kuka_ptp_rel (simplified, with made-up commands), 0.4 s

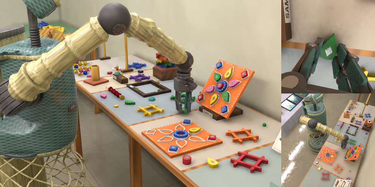R joints 128 -8 53 90 137 57 124, 645 269 830, 0 0 -100, -80 -60 0, 31. Torso joints 454. Base. Camera 1026 -1325 1487, -33 88 -34, 94 34 -3

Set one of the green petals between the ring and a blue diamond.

PTP_REL {A1 3.21, A2 5.62, A3 -0.65, A4 3.40, A5 0.74, A6 1.54, A7 0.77}
GRIP(24.0)
